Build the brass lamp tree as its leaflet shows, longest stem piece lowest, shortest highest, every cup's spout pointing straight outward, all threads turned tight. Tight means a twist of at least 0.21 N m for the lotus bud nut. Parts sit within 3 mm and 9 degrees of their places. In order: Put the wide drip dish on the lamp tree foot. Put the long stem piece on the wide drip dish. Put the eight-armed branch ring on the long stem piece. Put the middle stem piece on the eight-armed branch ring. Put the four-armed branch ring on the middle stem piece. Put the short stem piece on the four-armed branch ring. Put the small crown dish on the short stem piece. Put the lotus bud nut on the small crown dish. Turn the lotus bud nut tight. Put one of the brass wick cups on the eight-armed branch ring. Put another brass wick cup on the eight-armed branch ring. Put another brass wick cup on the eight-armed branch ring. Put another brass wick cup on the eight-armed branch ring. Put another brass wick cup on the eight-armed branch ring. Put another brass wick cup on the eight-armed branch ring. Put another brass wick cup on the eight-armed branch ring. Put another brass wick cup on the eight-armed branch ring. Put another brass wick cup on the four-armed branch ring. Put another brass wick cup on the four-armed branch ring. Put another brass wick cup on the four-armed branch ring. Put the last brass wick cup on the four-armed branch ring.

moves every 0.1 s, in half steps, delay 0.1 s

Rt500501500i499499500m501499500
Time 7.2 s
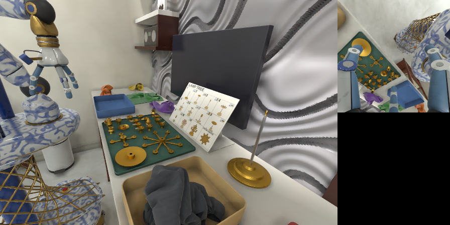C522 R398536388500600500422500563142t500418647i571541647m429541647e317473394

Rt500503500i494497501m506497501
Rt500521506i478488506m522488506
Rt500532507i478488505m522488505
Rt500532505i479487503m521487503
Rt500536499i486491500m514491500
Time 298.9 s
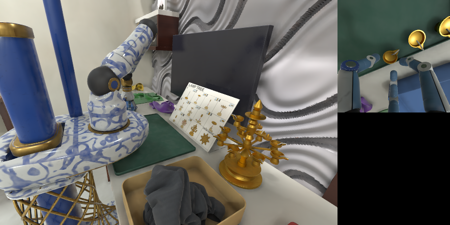C522 R433598488500600500412500548043t500457647i520512647m481511646e473478447

R497520497
R499526497
R501526498
R498522499
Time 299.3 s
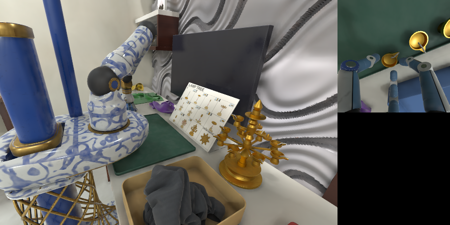C522 R433603487500600500412500548043t500457647i520512647m481511646e472481449

R501514498
R501508498
hold
hold
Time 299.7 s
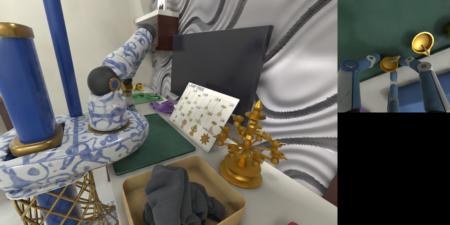C522 R433606487500600500412500548043t500457647i520512647m481511646e472482450

R500500500
hold
Rt500509500i492495500m508496500
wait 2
Rt500505500i495497499m505497499
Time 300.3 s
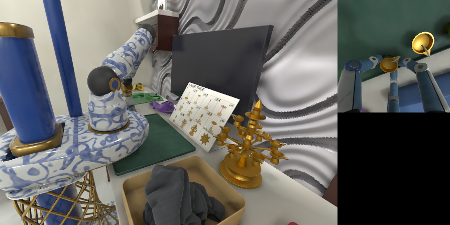C522 R433606487500600500412500548031t500464647i515509648m486509648e472482451

Rt500508499i493495497m507495498
Rt500510499i490494496m510493497
Rt500512498i488492495m512492496
Rt500514496i486491493m514491493
Rt500516495i484490491m515489491
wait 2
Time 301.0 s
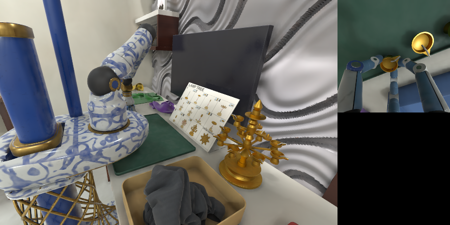C522 R433606487500600500412500548029t500464648i514508648m487508648e472482450

R500486500
R503470497
R518452488
R536440476
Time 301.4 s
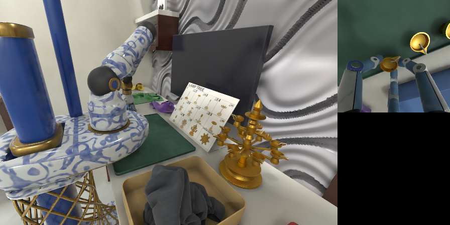C522 R435600486500600500412500548029t500464648i514508648m487508648e473478446

R560438460502498501500
R579444444e550448410
R589452435501500503500
R593458432
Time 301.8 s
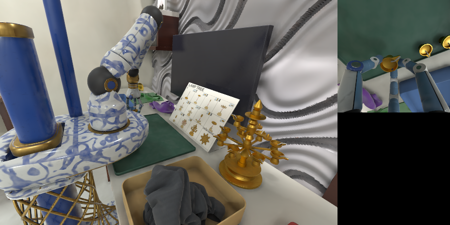C522 R451588475499600502412498547029t500464648i514508648m487508648e482466427

R594462428499502502500
R592464428499504502500
R593466426499504502500
R591468425501504503500
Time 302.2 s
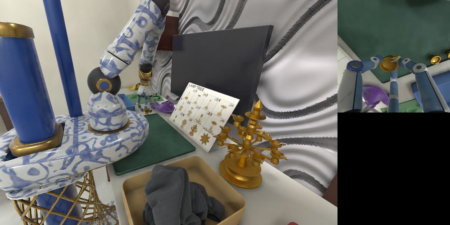C522 R471580459498600502413497549029t500464648i514508648m487508648e487458403

R590468422501504503500e505486392
R588468422499506502500e499492398
R587468419498506499500e487492406
R583470417498506499500e478494411
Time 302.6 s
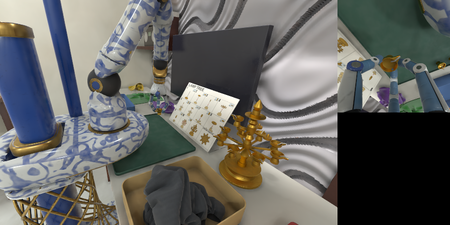C522 R491573442496600503415495552029t500464648i514508648m487508648e486455380

R580472414498506499500e475498418
R581472412498508499500e473500424
R582470410497508497500e474504431
R579472411497508497500e477506439
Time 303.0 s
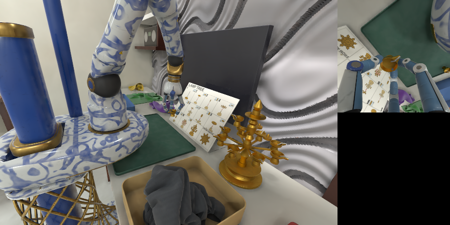C522 R509566422497600503417495556029t500464648i514508648m487508648e480456362

R579472411497508497500
R580472410497508497500
R580472410496508498500
R580472410496508498500
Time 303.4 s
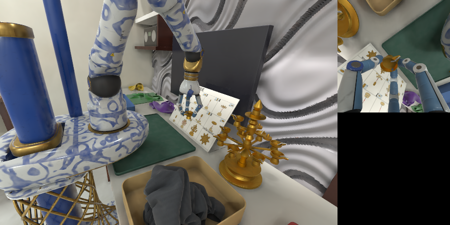C522 R526560403498600502421497561029t500464648i514508648m487508648e476458351

R581474412497506497500
R581474412497506497500
R581474412496506498500
R583474413496506498500
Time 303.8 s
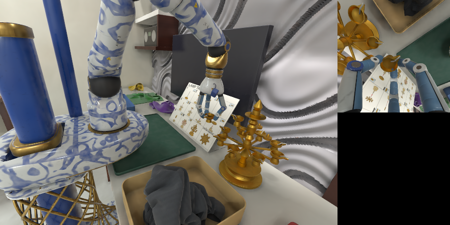C522 R543554384498600502424498564029t500464648i514508648m487508648e478463344

R582478421e531536476
R575482433
R558488453
R537494472498498499500
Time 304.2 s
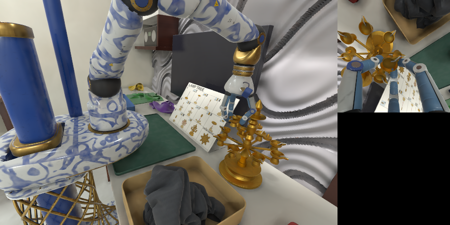C522 R559549369499600502425498566029t500464648i514508648m487508648e485470340

R520498489
hold
hold
R499498502499500497500
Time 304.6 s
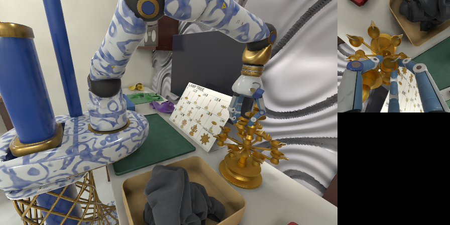C522 R561549367499600501424498565029t500464648i514508648m487508648e486472340

hold
R500500500
hold
hold
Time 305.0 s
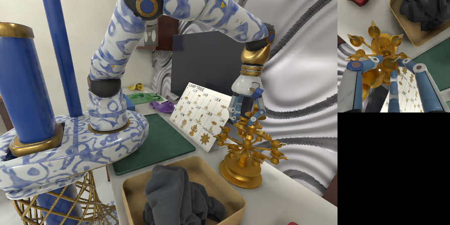C522 R561549367500600501424499565029t500464648i514508648m487508648e486471340

hold
R503500499
R508502497502498501500
R511506494
R511508494502498501500
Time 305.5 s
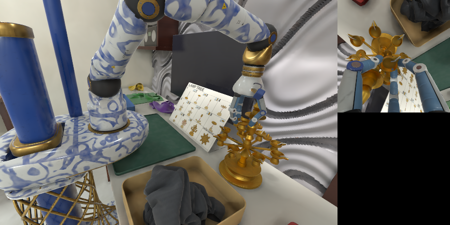C522 R563550367499600502423498564029t500464648i514508648m487508648e487473340

R508512497502498501500
R503516497
R501516498
R500514500
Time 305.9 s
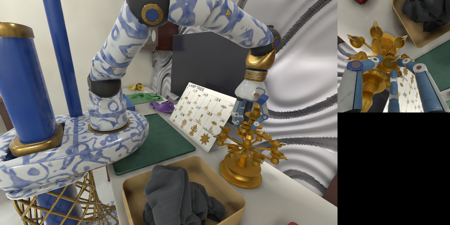C522 R564553366499600502423497563029t500464648i514508648m487508648e489475339

R500512500
R500508500
hold
hold
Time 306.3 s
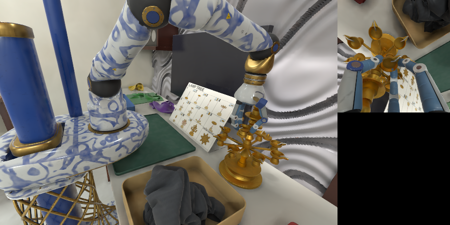C522 R564555366499600502423497563029t500465648i514509648m487508648e489475339

hold
Rt500485499i508505500m492505500
Rt500478498i510506499m490506499
Rt500477498
Rt500493499i506503500
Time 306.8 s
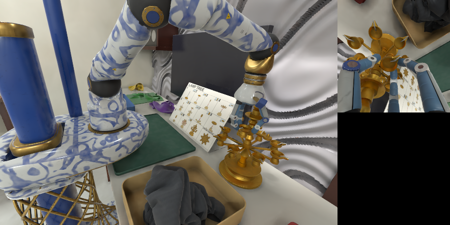C522 R564555366499600502423498563049t500449646i520512647m480512648e489475339

Rt500508501i500499500m500499500
Rt500513501i497498500m503498500
R500500500502500501500
Rt500505500m502499499
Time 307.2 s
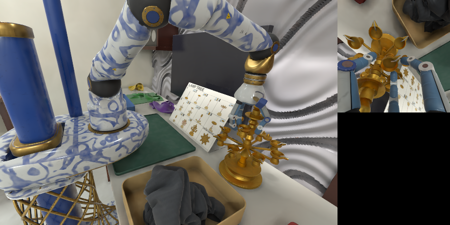C522 R564555366499600503423497563048t500453647i521512647m479512648e489476338

hold
hold
R500480500
R497462501498500499500
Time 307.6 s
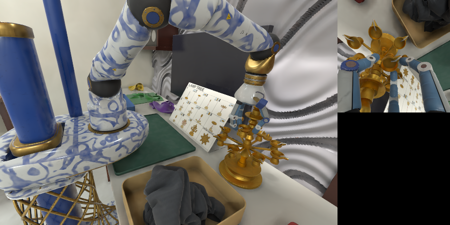C522 R564555366498600503423497563044t500456647i520512647m480511647e489475339

R487456505498506499500
R473458513497514497500
R453474530497522497500e457458515
R436494552496528498500e454454522
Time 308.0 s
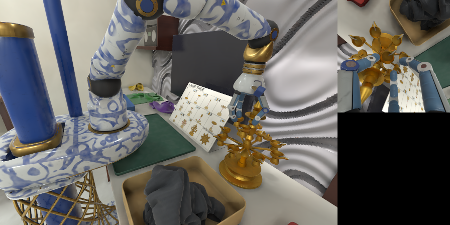C522 R560546368501600501428500569044t500456647i520512647m480511647e482467342

R424512570494530498500e454448538
R419526581495530496500
R418532585496530498500
R418534585496530498500
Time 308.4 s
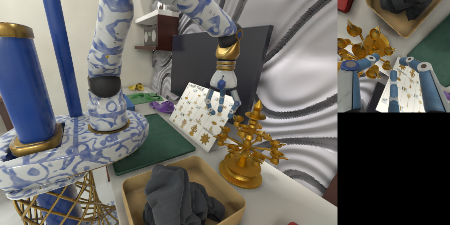C522 R543549384504600496445505583044t500456647i520512647m480511647e473456352

R419536588496528498500
R419536588496528498500
R421536587496528500500
R420536586497526501500e505490556
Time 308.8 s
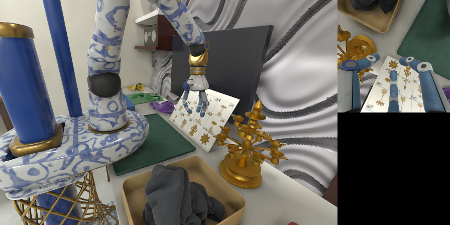C522 R525558402505599491465510593044t500456647i520512647m480511647e469449368

R420536586497526501500e512496550
R418536585497526501500e520500551
R417536587497526501500e528506553
R418536585497524501500e536512554
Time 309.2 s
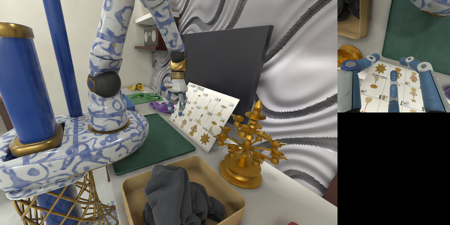C522 R507566420503599487485514598044t500456647i520512647m480511647e472449381

R416536584498524504500e541516558
R414534584498524504500e543520565
R414536584499522502500e541526573
R417536583499522502500
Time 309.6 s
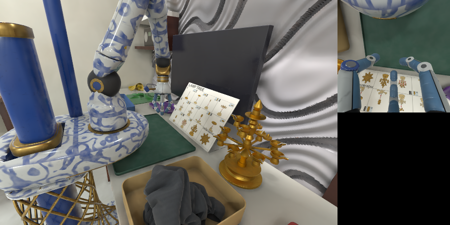C522 R488573438501599484503516599044t500456647i520512647m480511647e481453396

R415536582499524502500
R413536581499524502500
R410536578501524503500
R408536572504524502500
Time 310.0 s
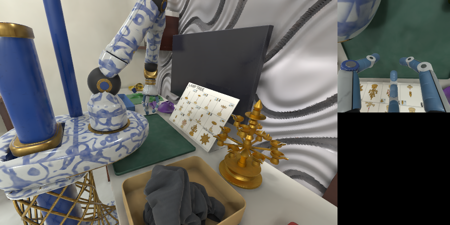C522 R469581456497598482521518596044t500456647i520512647m480511647e484460416

R403536562506524500500e478528580
R396538553510526497500e462522573
R391538544512528496500
R391536535515526495500
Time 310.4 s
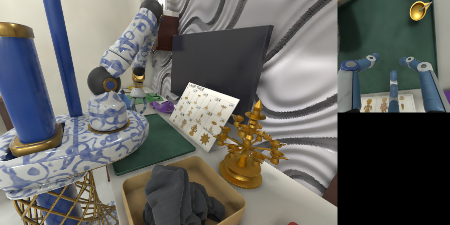C522 R444591470496599489542512590044t500456647i520512647m480511647e475466433

R395534529516524493500
R406530524513522495500
R430522519510516496500
R456514512508510497500
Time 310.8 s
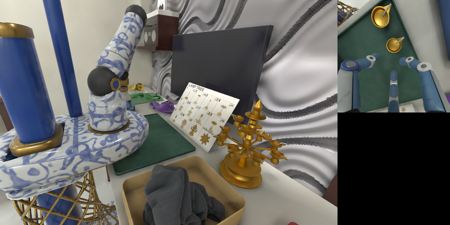C522 R425597475499600497556503583044t500456647i520512647m480511647e456467444

R479506504504506500500
hold
hold
hold
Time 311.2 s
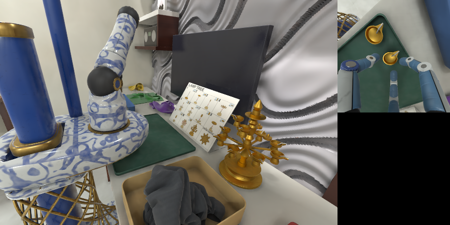C522 R421598476500600500559500581044t500456647i520512647m480511647e453467444

hold
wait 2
R500506500
R499512502
R499520502
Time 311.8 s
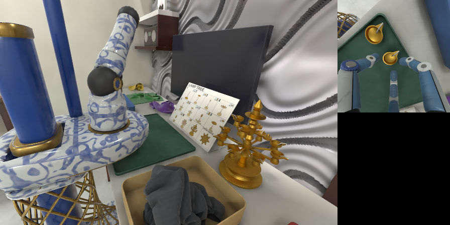C522 R422599476500600500559500581044t500456647i520512647m480511647e452468445

R502526501
R503526499
R501522498
R500514500
